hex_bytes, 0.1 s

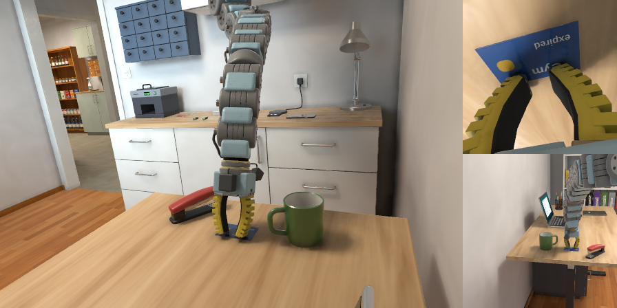R -32 347 584, -15 94 -31, 91 0 -41, 24. Camera 357, -3 28 96, 100 9 0

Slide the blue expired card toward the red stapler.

8857FF7CC800800800C38
